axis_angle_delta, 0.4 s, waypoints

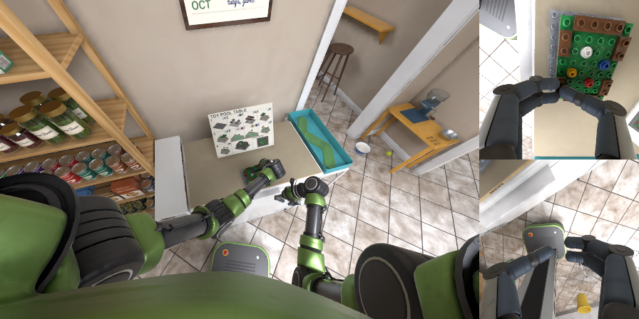R 400 -201 108, 0 0 -100, 0 -100 0, 15, tips 0 -17 129, 12 16 131, -12 16 131. L 552 -73 83, 4 3 -100, 90 44 5, 0, tips 0 9 129, 12 -8 130, -12 -7 130. Base. Camera 103 6 946, 54 7 -84, 13 -99 0

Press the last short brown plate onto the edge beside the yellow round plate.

right position: 0.0 0.0 0.0; gripper: 1.6; thumb: 0.0 0.0 0.0; index: 0.0 0.0 0.0; middle: 0.0 0.0 0.0
left position: 0.2 -0.3 -0.9; rotation: -0.75 -0.32 0.57 0.4; thumb: 0.0 -0.9 -0.6; index: 0.0 0.7 -0.3; middle: 0.0 0.6 -0.4
base: 0.0 0.0 0.0
